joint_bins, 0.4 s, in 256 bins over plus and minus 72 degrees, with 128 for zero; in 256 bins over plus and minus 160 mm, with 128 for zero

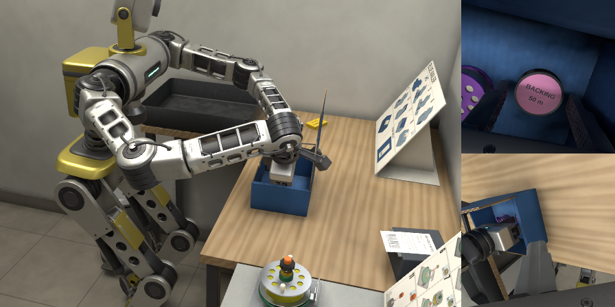R joints 78 48 -59 71 108 -94 25, 529 -242 197, 0 58 -82, 0 -82 -58, 0. L joints 82 -3 -96 57 85 -81 60, 503 -47 24, 1 1 -100, 0 -100 -1, 68. Torso joints 330. Base. Camera 625 -1218 775, -20 86 -47, 97 24 3

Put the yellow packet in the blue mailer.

128 128 128 128 128 128 128 0 141 134 138 137 134 113 130 157 128 128 128 128
